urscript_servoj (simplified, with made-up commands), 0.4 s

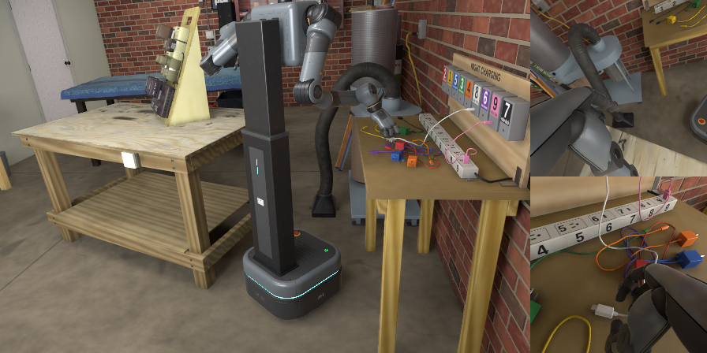R joints -36 12 -14 117 -23 -72 129, 326 -347 898, 44 17 -88, -24 -92 -30, 14, tips 17 25 107, 26 68 109, 6 44 75, -13 40 67. L joints -44 31 64 132 87 -101 -34, 181 521 1162, -21 -4 -98, -92 34 18, 71, tips 17 13 122, 29 -104 124, 6 -44 75, -13 -40 67. Torso joints 857. Base. Camera -1113 -1315 1438, 55 74 -39, 78 -62 -8
right: servoj([-0.6319, 0.2024, -0.2393, 2.0369, -0.4030, -1.2541, 2.2573])
right: rq_move(217)
right: set_thumb([0.017, 0.025, 0.107])
right: set_index([0.026, 0.068, 0.109])
right: set_middle([0.006, 0.044, 0.075])
right: set_ring([-0.013, 0.040, 0.067])
left: servoj([-0.7646, 0.5447, 1.1083, 2.3043, 1.5237, -1.7706, -0.5870])
left: rq_move(68)
left: set_thumb([0.017, 0.013, 0.122])
left: set_index([0.029, -0.104, 0.124])
left: set_middle([0.006, -0.044, 0.075])
left: set_ring([-0.013, -0.040, 0.067])
set_torso([0.857])
set_base([0.000, 0.000, 0.0000])

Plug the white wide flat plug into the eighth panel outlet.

right: servoj([-0.5661, 0.2368, -0.3377, 1.8792, -0.5963, -1.3100, 2.4573])
right: set_index([0.026, 0.067, 0.109])
left: servoj([-0.7644, 0.5459, 1.1107, 2.3038, 1.5261, -1.7721, -0.5863])
left: set_index([0.029, -0.106, 0.124])
left: set_middle([0.006, -0.043, 0.075])
set_torso([0.856])
